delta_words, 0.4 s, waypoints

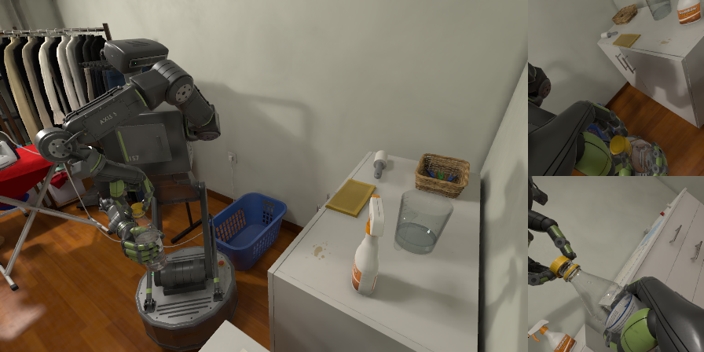R -316 517 564, 98 -10 -16, -17 -9 -98, 24, tips 14 27 123, 20 70 124, 4 62 124, -12 64 121, -28 69 108. L -337 395 560, 0 100 0, -77 0 -64, 19, tips 15 -28 124, 29 -60 125, 5 -64 125, -10 -43 56, -22 -42 51. Camera 562, -1 49 87, 100 3 0

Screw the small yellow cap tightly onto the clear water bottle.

R up 1 tipaway 0 close 15t502530490i501484497m500494498r500498499l502495499 L left 1 down 4 near 1 tipaway 0 close 16t508459480i490522489m500522489r500500500l500500500
